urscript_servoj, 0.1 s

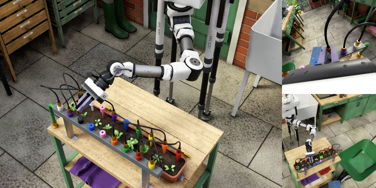R joints -35 87 74 90 126 52 -36, 965 -163 1098, 80 -38 -47, -43 -91 0, 13. Torso joints 639. Base. Camera 1743 504 2199, -63 -30 -72, -43 90 -1
servoj([-0.6167, 1.5112, 1.2949, 1.5726, 2.1983, 0.9057, -0.6276])
rq_move(226)
set_torso([0.639])
set_base([0.000, 0.000, 0.0000])

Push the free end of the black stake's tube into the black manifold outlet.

servoj([-0.6348, 1.4926, 1.3032, 1.5958, 2.2225, 0.8949, -0.6356])
rq_move(254)
